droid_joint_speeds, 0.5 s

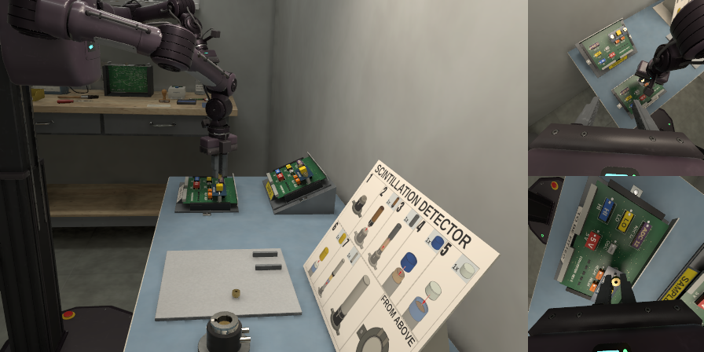R joints 78 2 -107 67 -69 -5 -147, 484 24 887, 1 0 -100, 84 54 1, 14. L joints 95 75 -86 127 -67 0 -78, 469 210 1139, 38 -33 -87, -65 -76 0, 60. Torso joints 843. Base. Camera 439 -1279 1321, 14 94 -32, 99 -13 4

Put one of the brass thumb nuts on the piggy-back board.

[0.04, -0.01, -0.06, 0.02, 0.04, 0.05, -0.27, 1.00, 0.00, 0.00, 0.00, 0.00, 0.00, 0.00, 0.00, 0.46, 0.000, 0.000, 0.000, 0.000]
